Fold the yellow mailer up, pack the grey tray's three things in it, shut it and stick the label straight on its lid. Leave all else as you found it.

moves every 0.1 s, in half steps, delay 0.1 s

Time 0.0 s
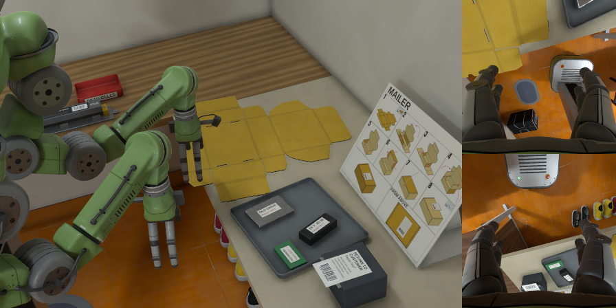C536 R437735508500600500498500600126t518426647i518574647m482574647r482426647e388699454 L446745593500600500502500400126t518574647i518426647m482426647r482574647e386702550

R499500498 L499498498
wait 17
R503498493499498498500 L499498498500502500500t500499500i500501500m500501500r500499500
R533496474493490486500t500506500i500494500m500494500r500506500 L516498499500512500500t500494500i500506500m500506500r500494500
R573492448482480469500t500512500i500489500m500489500r500511500e502514499 L534498497502524499500t500488500i500512500m500512500r500488500e513498508
R621478414467468452500t500511500i500489500m500489500r500511500 L546498494502532499500t500489500i500512500m500512500r500488500
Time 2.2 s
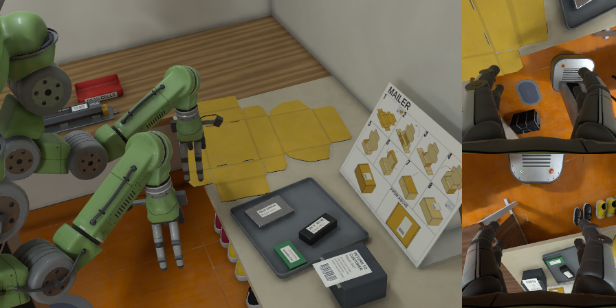C536 R445735502511599494491507599120t518432647i518568647m482568647r482432647e388699454 L450745593500600500493500400120t518568647i518432647m482432647r482568647e388702551

R652460389453458442500t500509499i500489499m500489499r500511499 L549498492502536499500t500491500i500511500m500511500r500489500
R663436380440454441500t500506500i500489500m500489500r500511500 L553496489502540499500t500494500i500511500m500511500r500489500
R653418383432454444500t500505500i500489500m500489500r500511500 L555498486502542499500t500495500i500511500m500511500r500489500
R638396393426456448500t500505500i500488500m500488500r500512500 L557498482503546498500t500495500i500511500m500511500r500489500
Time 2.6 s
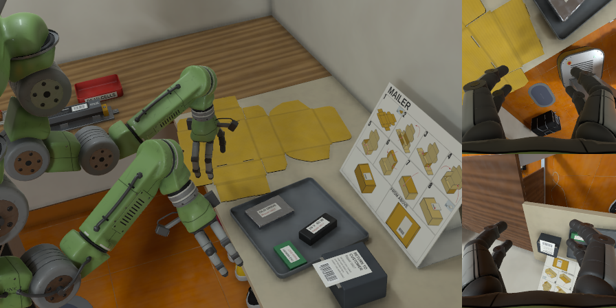C536 R479722478553579469472551582096t518442647i518554647m482554647r482446647e390703453 L461745591500600501465501406095t518558647i518446647m482446647r482554647e396702554

R624382405421458451500t500507499i500489498m500489498r500511498 L560496478503548498500t500493500i500511498m500511498r500489498
R610370419417462456500t500508500i500489494m500489494r500511494 L559496473503550498500t500492500i500511494m500511494r500489494
R596366435412464460500t500508500i500488488m500488488r500512488 L561496472501554497500t500492500i500512489m500512489r500488489
R583362455408468465500t500509499i500488486m500488486r500512486 L561498470501556497500t500491498i500512486m500512486r500488486
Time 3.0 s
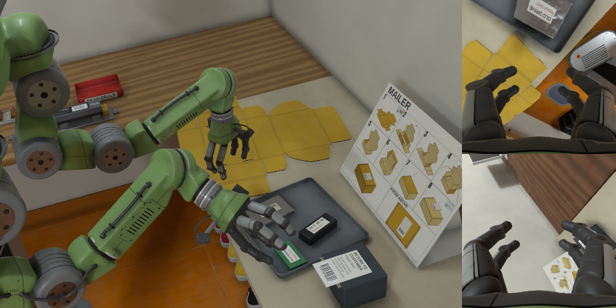C536 R504695461582535455477593530073t518451647i518539641m482539641r482461641e392705453 L474744586501600503433503426072t518549647i518461641m482461641r482539641e405702556

R571364473403470468500t500509495i500496493m500496493r500504493 L564496466502558496500t500491494i500504493m500504493r500496493
R558370493400472472500t500509491i500497494m500497494r500503494 L561498462502558496500t500491491i500503494m500503494r500497494
R547382510400474475500t500509488 L560496461501560497500t500491488
R539396530398476476500t500504494 L561496458499560496500t500496493
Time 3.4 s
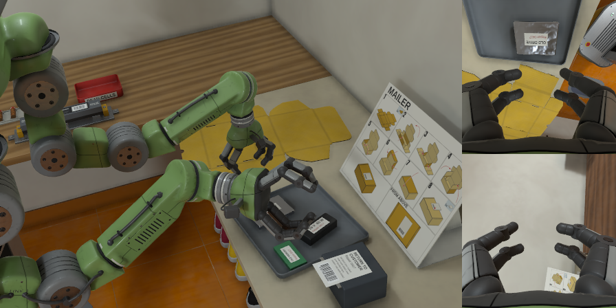C536 R518667459593487465497591458054t518463638i518532631m482532631r482468631e395706452 L488744579504600502408504461053t518537638i518468632m482468632r482532632e415702555

R532412546398478478500t500503495 L560496456499562496500t500497495
R527434559397480481500t500502496 L559498455499564496500t500498497
R522456567395480482500t500504498i500498500m500498500r500502500 L556496454499564496500t500496498i500502499m500502499r500498499
R519484573395480485500t500505501i500492498m500492498r500508498 L555496452499562496500t500495501i500509497m500509497r500491497
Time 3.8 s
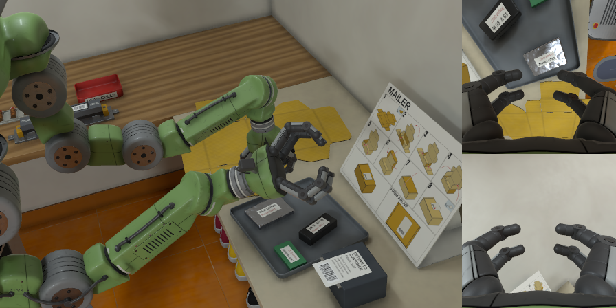C536 R524652471592461499515538409049t518467632i518532630m482532630r482468630e397703451 L502744569507600499400507506049t518533632i518468631m482468631r482532631e424700554

R516506576396480487500t500501499i500500501m500500501r500500501 L552496452499562496500t500499499i500500499m500500499r500500499
R512534573395478489500i500502501m500502501r500498501 L550496448499562496500t500500498i500498501m500498501r500502501
R511560569395478492500t500499497i500504501m500504501r500496501 L547498448498564497500
R510588556397476496500 L543498448498562497500
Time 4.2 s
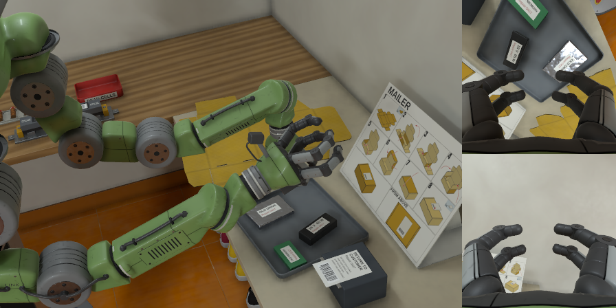C536 R528658488586469540528464411047t518468631i518531631m482531631r482469631e400696449 L513744558507600495414508550046t518531631i518469630m482469630r482531630e433697551

R507608541396474498500 L541496449498560497500i500499500m500499500r500501500
R501626521397472503500 L538496449498560497500
R494638502398470504500 L534496449498558497500
R486644478403466508500 L527498449499556498500
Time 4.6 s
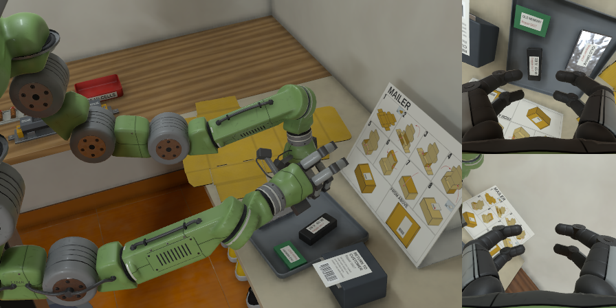C536 R529681495577503564539419457047t518468630i518531631m482531631r482469631e404694448 L521744549506599491440510579047t518531631i518468631m482468631r482532631e440694549

R478646459405462512500 L523496451499554498500
R467644438407460515500 L520496454499552498500
R456638419409456518500 L515496457499550498500
R446626399413452523500 L504498462497548499500
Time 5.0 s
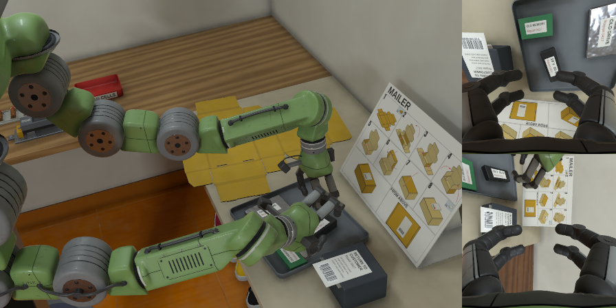C536 R522718482553560560547420537047t518468630i518531631m482531631r482468631e412691445 L526743538502599489479511597047t518531631i518468631m482468631r482532631e448688544

R440612382416450528500 L494498468497544499500
R430594367421448532500 L485498474499540498500
R426574360429448537500 L483496478499538498500
R436546379444456534500 L480498477500534500500
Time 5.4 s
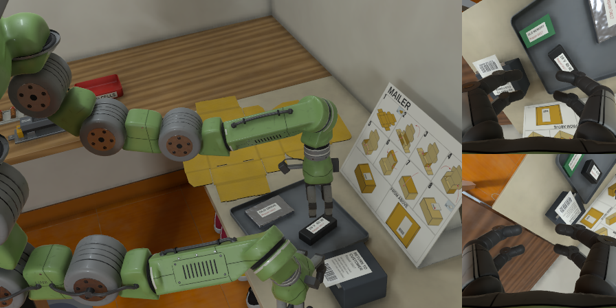C536 R510738457523591534538460583047t518468630i518531631m482531631r482468631e417689443 L525743532499599488506512599047t518531631i518468631m482468631r482532631e448687542

R454524411458468527500 L481498479500530500500
R474510453477482515500 L487500487500518500500
R489502486
L496498501
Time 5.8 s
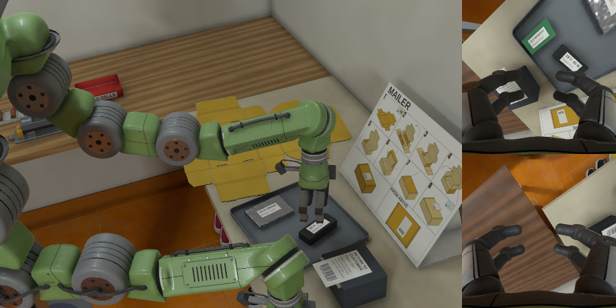C536 R501743440503599512523487596047t518468630i518531631m482531631r482468631e422686441 L523743528497599488524512596047t518531631i518468631m482468631r482532631e447689540

hold
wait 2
L496498501
R497498502
L496496501
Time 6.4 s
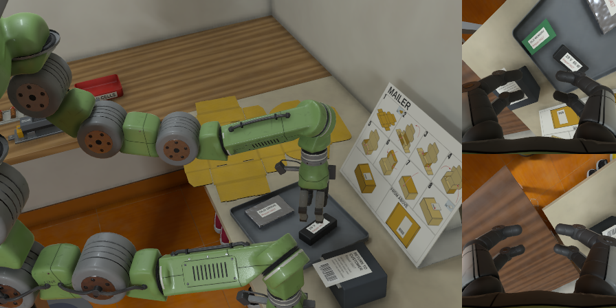C536 R501743441503599512524488596047t518468630i518531631m482531631r482468631e422686441 L522743528497599488524512596047t518531631i518468631m482468631r482532631e447689540

hold
hold
hold
B500502501
B501507504
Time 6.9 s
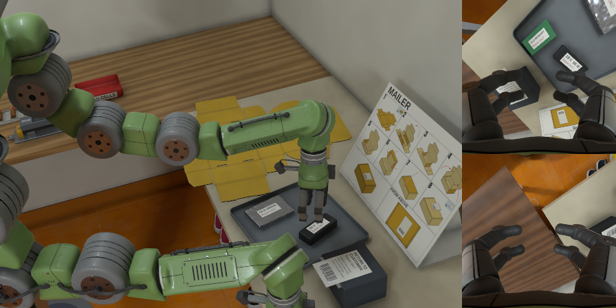C536 R501743441503599512524488596047t518468630i518531631m482531631r482468631e422686441 L522743528497599488524512596047t518531631i518468631m482468631r482532631e447689541

B502515508
L497500507 B504524512
B505533516
B506540520
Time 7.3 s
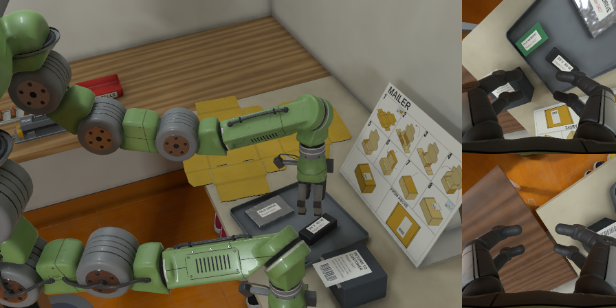C536 R503743451503599513521487597047t518468630i518531631m482531631r482468631e425686453 L522743539498599488521512597047t518531631i518468631m482468631r482532631e447689553

B506546524
B506552527
B507557529
B508561531
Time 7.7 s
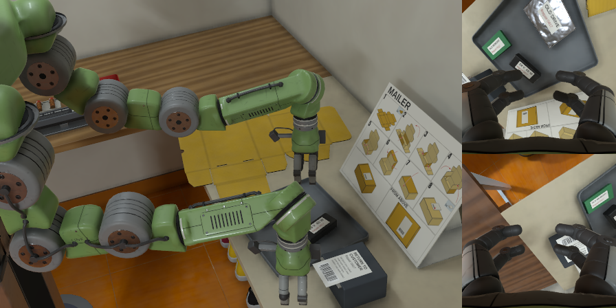C536 R508743483502599512514487598047t518468630i518531631m482531631r482468631e429686480 L521743573498599488514512598047t518531631i518468631m482468631r482532631e444689581

B508564533
B508567534
B508568535
B508568535
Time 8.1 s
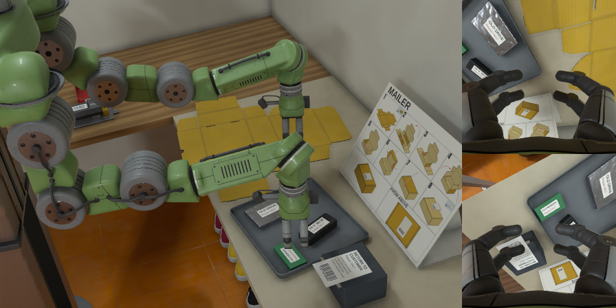C536 R511743525501599513504487599047t518468630i518531631m482531631r482468631e433686515 L514743616499599488504512599047t518531631i518468631m482468631r482532631e437689617

B508567535
B508565533
B508562532
B507558530
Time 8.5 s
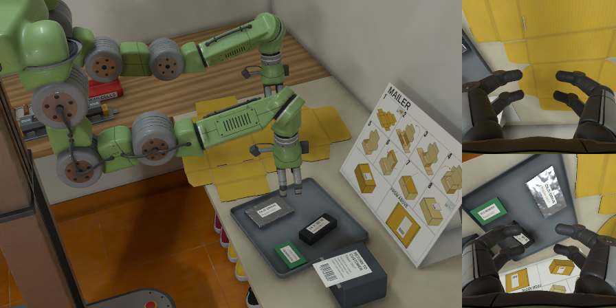C536 R509743570500599512494488599047t518468630i518531631m482531631r482468631e433686550 L503743660501599487494513599047t518531631i518468631m482468631r482532631e426689653

B507553527
B506547524
B506541521
B505534517
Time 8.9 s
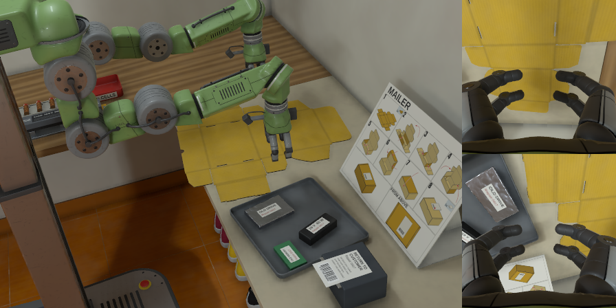C536 R504743604499599512486488598047t518468630i518531631m482531631r482468631e430686576 L492743693502599487486513598047t518531631i518468631m482468631r482532631e416689678

B504526513
B502517509
B501509505
hold
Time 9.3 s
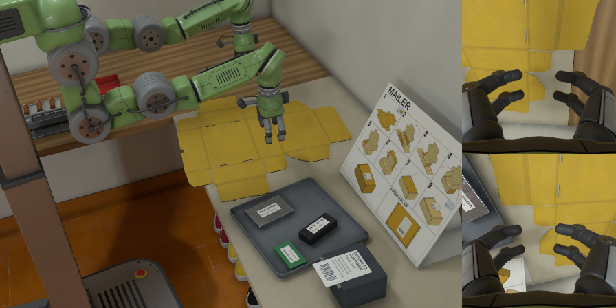C536 R501743619498599512483488598047t518468630i518531631m482531631r482468631e429686587 L486743708502599487483513598047t518531631i518468631m482468631r482532631e412689688

hold
hold
hold
hold
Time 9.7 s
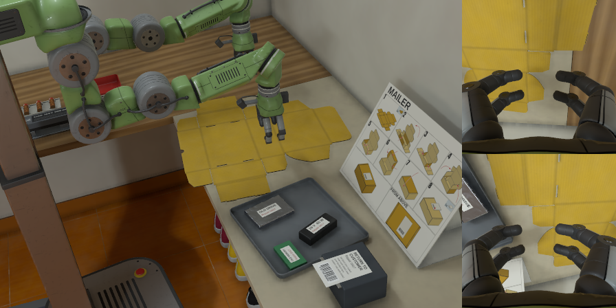C536 R502743618498599512483487598047t518468630i518531631m482531631r482468631e429686587 L486743707502599488483512598047t518531631i518468631m482468631r482532631e412689688

hold
hold
hold
hold
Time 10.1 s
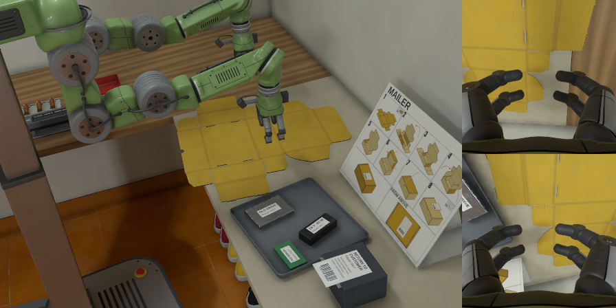C536 R501743619498599512483488598047t518468630i518531631m482531631r482468631e429686587 L486743708502599488483512598047t518531631i518468631m482468631r482532631e412689688

hold
R497508499e504510502 L497508499e503508501
R497524499e504526502 L497524499e503522501
R497534499e504536502 L497534499e503532501
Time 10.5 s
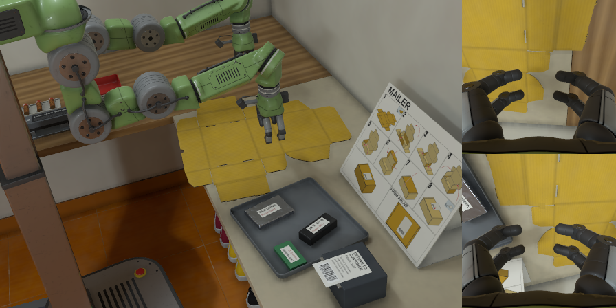C536 R501745618498599512483488598047t518468630i518531631m482531631r482468631e429688587 L486745707502599488483512598047t518531631i518468631m482468631r482532631e412691688

R498530501e504532502 L497530499e503530501
R498516501e504518502 L497516499e503518501
hold
hold
